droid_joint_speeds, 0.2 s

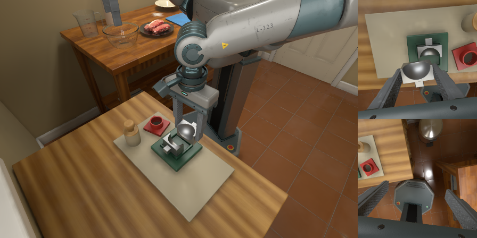R joints 131 10 -96 82 -50 97 -107, 522 27 1219, 0 0 -100, 0 -100 0, 128. L joints -11 126 9 121 119 -69 55, 443 442 1017, 0 0 -100, 39 -92 -1, 66. Torso joints 623. Camera 630 747 1447, -31 -61 -73, -90 44 1

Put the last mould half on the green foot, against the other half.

[0.00, 0.00, 0.00, 0.00, 0.00, 0.00, 0.00, 0.00, -0.23, 0.10, 0.16, 0.12, -0.01, 0.18, 0.08, 0.57, 0.000]
